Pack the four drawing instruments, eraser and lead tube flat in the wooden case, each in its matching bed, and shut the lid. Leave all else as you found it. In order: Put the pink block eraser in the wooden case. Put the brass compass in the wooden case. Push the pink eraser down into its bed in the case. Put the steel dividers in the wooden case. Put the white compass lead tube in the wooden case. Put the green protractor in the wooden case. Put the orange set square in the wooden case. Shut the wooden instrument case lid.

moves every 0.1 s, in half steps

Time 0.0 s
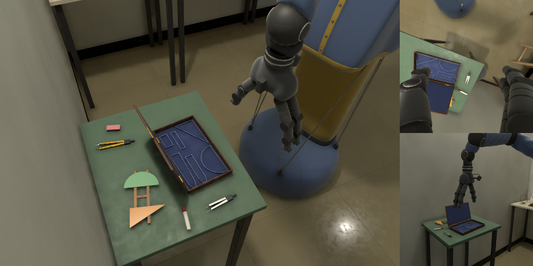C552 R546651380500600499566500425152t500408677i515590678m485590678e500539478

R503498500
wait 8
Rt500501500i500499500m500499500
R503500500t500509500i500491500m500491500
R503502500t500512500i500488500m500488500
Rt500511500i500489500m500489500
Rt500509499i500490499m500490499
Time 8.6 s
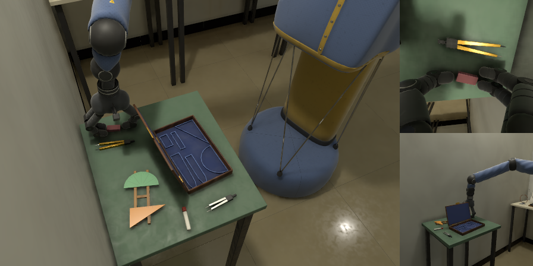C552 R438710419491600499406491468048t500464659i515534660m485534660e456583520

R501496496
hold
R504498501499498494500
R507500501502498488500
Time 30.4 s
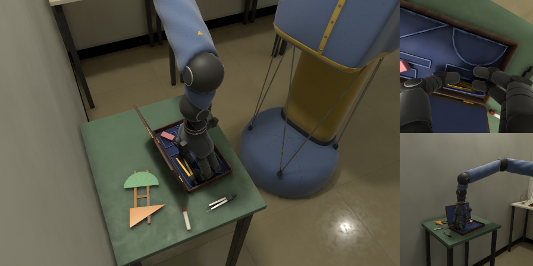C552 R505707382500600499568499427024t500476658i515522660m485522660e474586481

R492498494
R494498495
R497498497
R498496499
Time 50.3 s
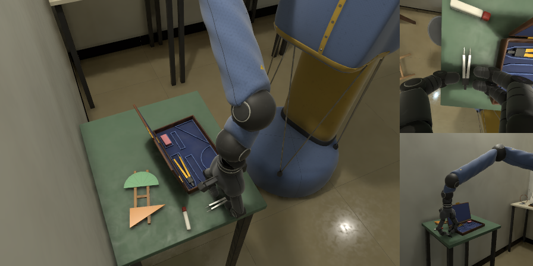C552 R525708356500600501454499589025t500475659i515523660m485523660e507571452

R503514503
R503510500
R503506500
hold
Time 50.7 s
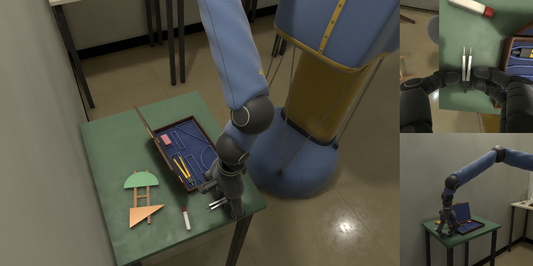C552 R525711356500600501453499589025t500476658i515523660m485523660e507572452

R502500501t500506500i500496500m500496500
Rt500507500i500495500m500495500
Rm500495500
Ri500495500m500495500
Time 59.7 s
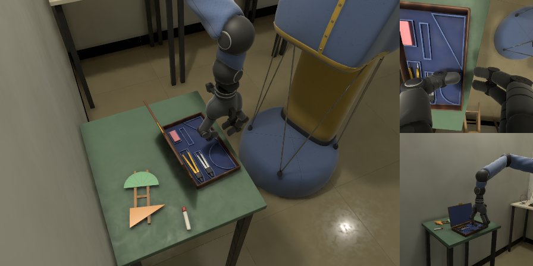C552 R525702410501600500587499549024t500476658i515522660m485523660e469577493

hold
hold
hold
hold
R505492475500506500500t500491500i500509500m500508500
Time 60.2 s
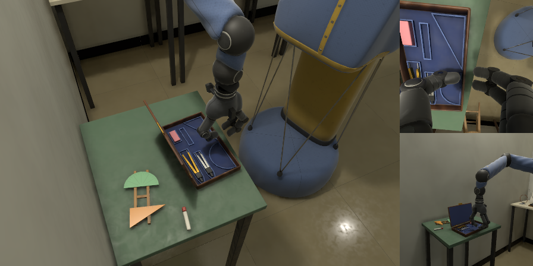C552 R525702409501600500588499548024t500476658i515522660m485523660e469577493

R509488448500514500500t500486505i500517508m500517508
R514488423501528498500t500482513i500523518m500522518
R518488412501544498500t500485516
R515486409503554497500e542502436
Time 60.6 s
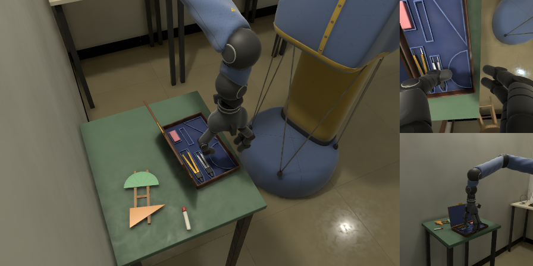C552 R528700392503600501597497524067t500456672i515546677m485546676e475579483

R511484411503560497500e548482441
R506482414501562498500e540498448
R500486418501564498500e532524451
R493490420503564497500t500498500e537514452
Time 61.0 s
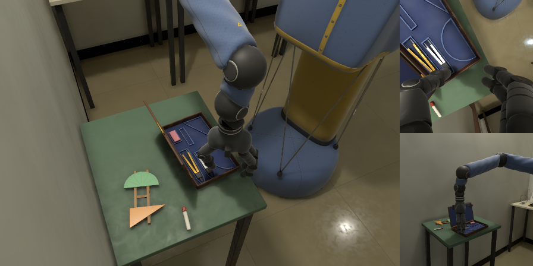C552 R528697374506600502597494477070t500454675i515547678m485546678e484579471

R491492420504564498500e545506449
R488492420504564498500e543514450
R485496420504562498500e547516448
R478498420504560498500e554518444
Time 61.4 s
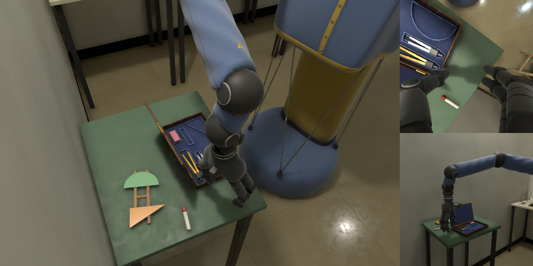C552 R524696356510599503576494435072t500452676i515547678m485546678e494580460

R472498418506560499500e559526440
R463500416506556499500e566540435
R452502419504550501500e577532434
R429502444502534501500e563526448
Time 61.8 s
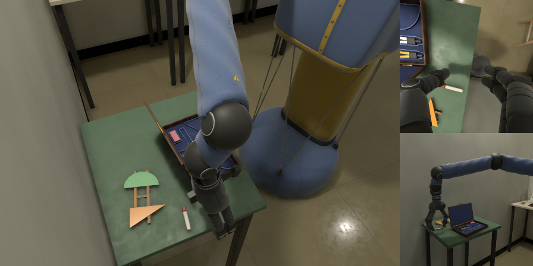C552 R515697339512599503544497410072t500452676i515547678m485546678e509586446

R411502473500516503500e537526471
R421510511499506502500
R448520535
R473514532
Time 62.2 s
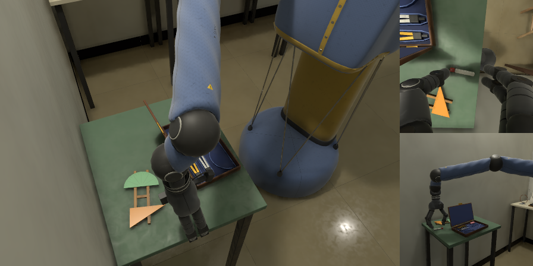C552 R500700341513599503540497408072t500452676i515547678m485546678e508589446

hold
R503498503
hold
hold
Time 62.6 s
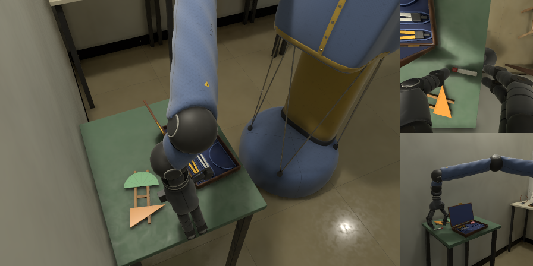C552 R500700342512599502540497408072t500452676i515547678m485546678e506588447

hold
R500498503
hold
R502498504
hold
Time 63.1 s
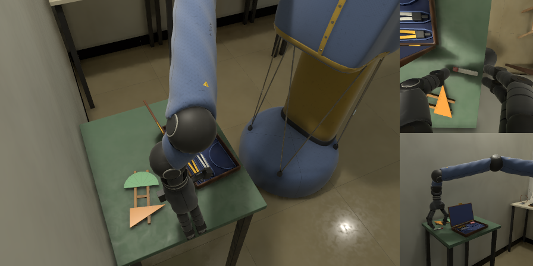C552 R500700342512599502540497408072t500452676i515547678m485546678e506588448

R502498501
hold
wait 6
R504496501
hold
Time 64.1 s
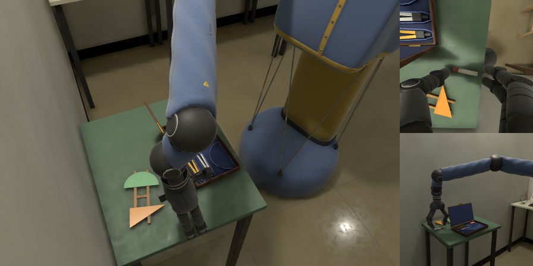C552 R500700342512599502540497408072t500452676i515547678m485546678e506588448

hold
hold
R505506504
R509514508
R508520506
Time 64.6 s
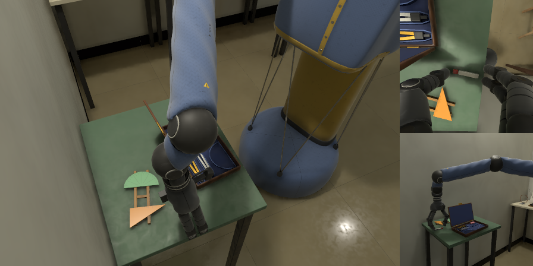C552 R501702343512599503540497408072t500452676i515547678m485546678e505589448

R506520502
R503516500
R502512501t500504495i500496494m500496494
R502508501t500505493i500495493m500495493
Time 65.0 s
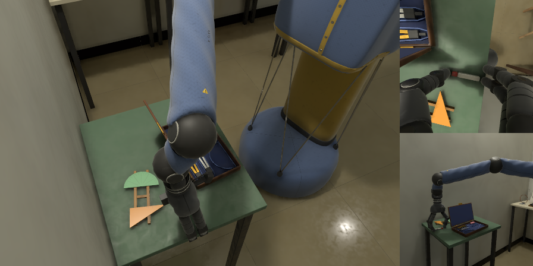C552 R501706343512599502540497408067t500454674i515544675m485544675e505592448

R503506503t500505493i500495493m500495493
Rt500504495i500499498m500499498
R502500501t500503502i500499502m500498502
Rt500505502i500497502m500495502
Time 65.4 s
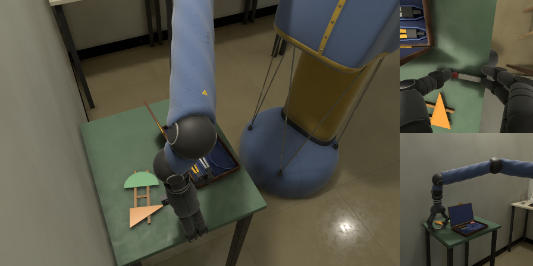C552 R501707343512599502540497408062t500457670i515541672m485543672e505593448

Rt500507502i500495501m500492501
R503500500500498500500
Rt500508497i500496498m500492497
hold
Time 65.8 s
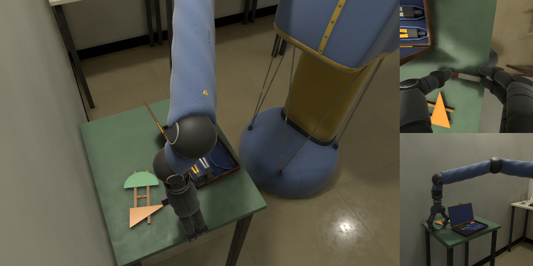C552 R501707343512599503541497409058t500459671i515536672m485542672e505592447

R506498499
R518482484m500491498
R534462468
R564448467t500505499m500490498
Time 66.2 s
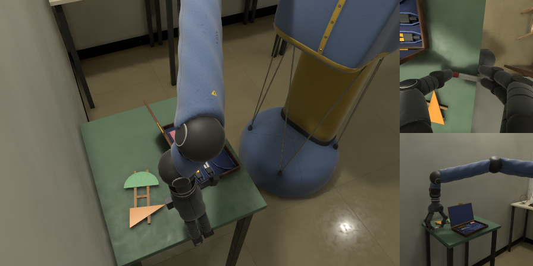C552 R505702338512599502541497409057t500460670i515535671m485543672e509591445

R579446482
R564450529e482456522
R533454579500498500500
R508460610500494500500
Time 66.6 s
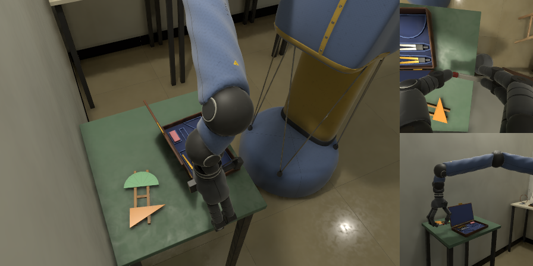C552 R517692347511599502542497409057t500459670i515535671m485543672e504581451

R496468618503490500500e419452586
R486474621504488498500e434442583
R479480620504486498500e440450583
R472486619506486499500e443464582
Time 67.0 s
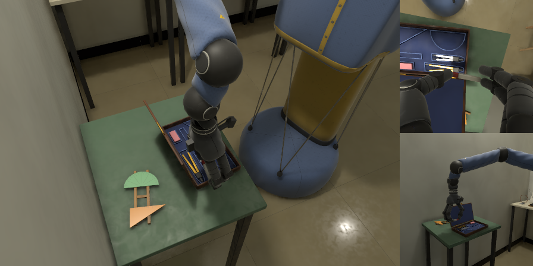C552 R513687372510599504550499414057t500459670i515535671m485543672e488569470

R463494617506486499500e444478581
R457504615506486499500e447486581
R457514612506488499500e448496579
R458530611506488499500e451506576
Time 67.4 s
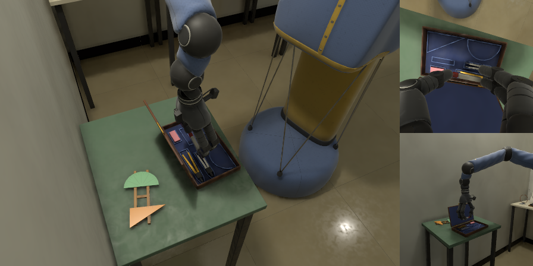C552 R504689397509599507558501419057t500459670i515535671m485543672e476564489

R460544602504490498500e453516570
R470552581503494500500e456540554
R484552554
R494536529503498500500
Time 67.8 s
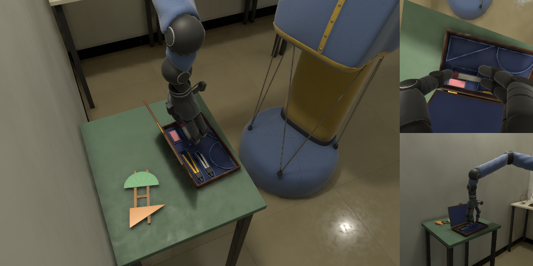C552 R498700412509599508562501421057t500459670i515535671m485543672e467570502

hold
R504498501
hold
hold
hold
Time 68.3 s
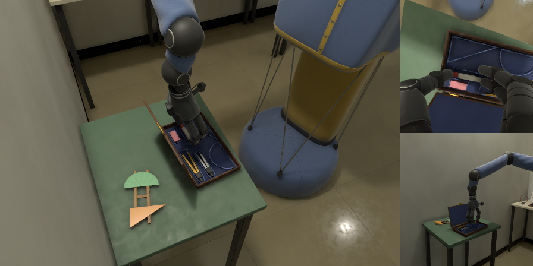C552 R498701413509599509562502421057t500459670i515535671m485543672e466571502

hold
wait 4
R501496498
hold
R503498500
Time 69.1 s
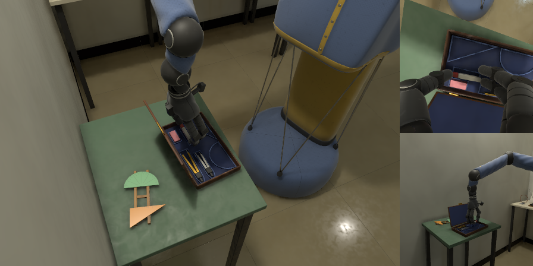C552 R498701413509599509562502421057t500459670i515535671m485543672e466571502

hold
hold
R504504501497500503500
R507512501496498507500
R507514501
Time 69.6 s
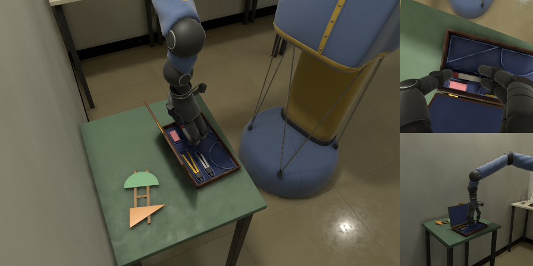C552 R499702413506599508562502422057t500459670i515535671m485543672e466572502

R506510499
R503504500
hold
hold
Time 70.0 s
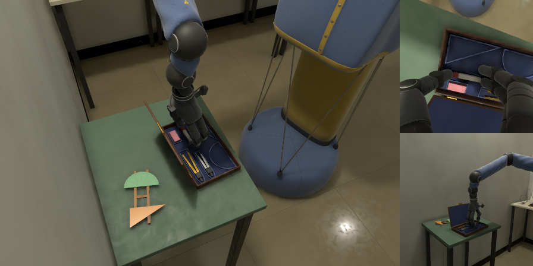C552 R499704413506600508562503422057t500459670i515535671m485543672e466573501

Rt500504499m500494499
Rt500501500m500499500
Rt500499502i500501502m500501502
Rt500497505i500503505m500503505
hold
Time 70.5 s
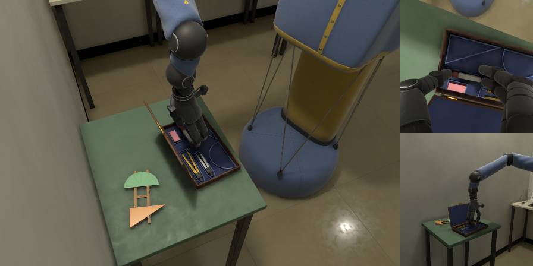C552 R499704413506600508562502422061t500457672i515536673m485545674e466573501

hold
Rt500498501i500504501m500499500
Ri500505501m500499500
Ri500506501
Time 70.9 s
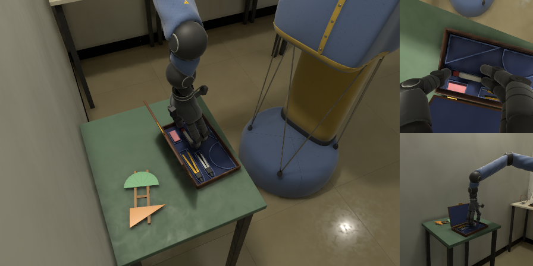C552 R499704413506600508562502422066t500454675i515540676m485546676e466573501

hold
Rt500499499i500503500
hold
hold
R502494501503500503500
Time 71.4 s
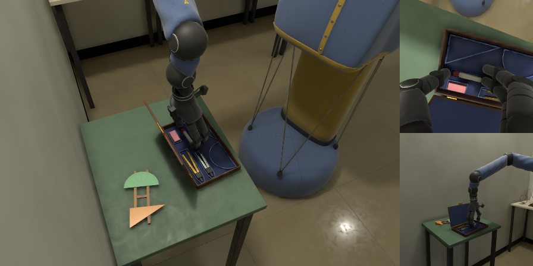C552 R499704413506600508562502422069t500453675i515545676m485546676e466573501

R500490500506500505500
R501490498506500505500
R502494501507500504500
hold
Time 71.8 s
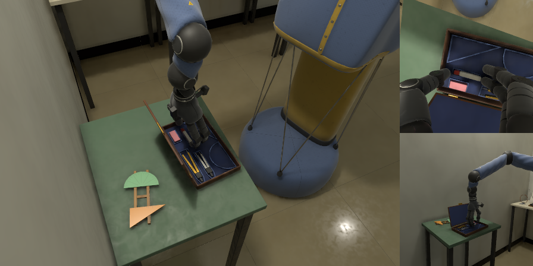C552 R499703413503599512562508422070t500453674i515545676m485546676e469571498

hold
R502496501
hold
R504492498497500500500
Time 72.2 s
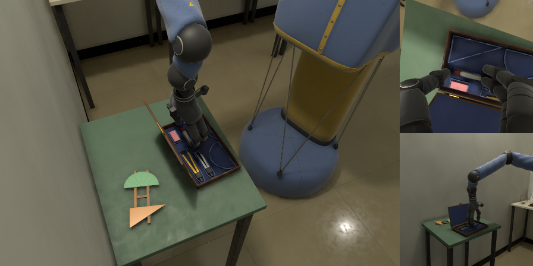C552 R498703413503599513562508422070t500453674i515545676m485546676e469571497

R504490498496500499500
R503492500
R503496500
hold
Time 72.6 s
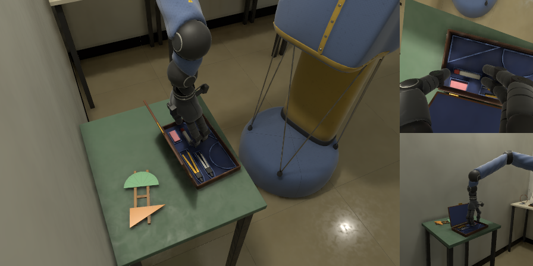C552 R499702413503599511562506422070t500453674i515545676m485546676e468571499

hold
hold
hold
hold
R503468490t500506492i500492487m500491487
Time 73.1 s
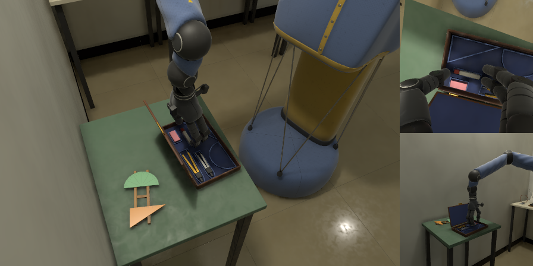C552 R499701413504599511562507422069t500453674i515545676m485545676e468571499

R502436476t500510487i500490485m500489485e516466493
R500408459t500510491i500501500m500499500e528450484
R498394446500502500500t500504498i500501502m500501502e535446477
R491390438500508500500t500498500i500498495m500499495e550428471
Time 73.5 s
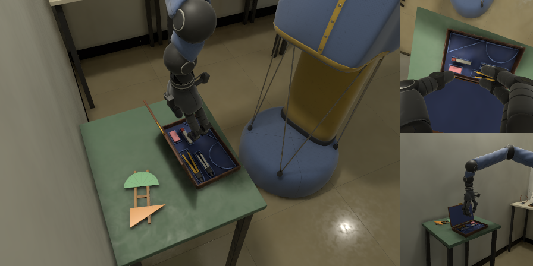C552 R498681403504599511561506421053t500464665i515540670m485539670e474560496

R478396438497514500500t500498498i500496493m500496493e553428473
R461410434496520502500t500500495i500497493m500497493e542454475
R444428433496526502500t500502498i500500501m500500501e527486470
R429458429494530501500t500500499i500499498m500500498e518510463
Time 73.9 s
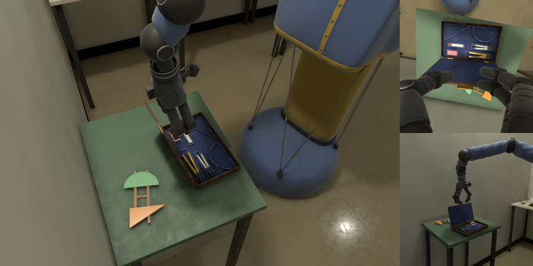C552 R488663389505600507547504412050t500463661i515536663m485535663e483549491

R420492427494530501500t500500501i500499499m500500499
R421528432493530502500t500502502i500497498m500497498
R430558443493530502500t500501498i500500499m500500499
R445586460493528502500
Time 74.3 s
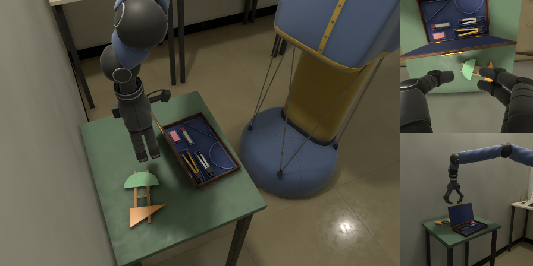C552 R471671375507600502526500404047t500464661i515534661m485534661e484559482

R460604473494526501500e479586475
R474616484496522502500i500501500e477588484
R486618491496516502500e477588487
R495604496496508502500e477586494
